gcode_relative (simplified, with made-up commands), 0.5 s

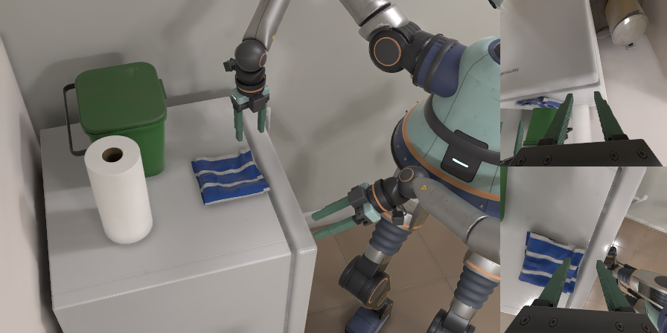R 261 -466 85, 0 0 -100, -94 35 0, 50. L 359 -188 45, 52 -59 -62, 75 66 0, 40. Camera 1081 198 1113, -53 -42 -74, -64 77 1

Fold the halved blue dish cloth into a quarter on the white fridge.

T1 G91 G1 X-1.0 Y5.8 Z9.2 A0.0 B0.0 C2.6 S79.8
T2 G91 G1 X-2.0 Y13.7 Z5.4 A0.4 B0.3 C0.0 S80.0
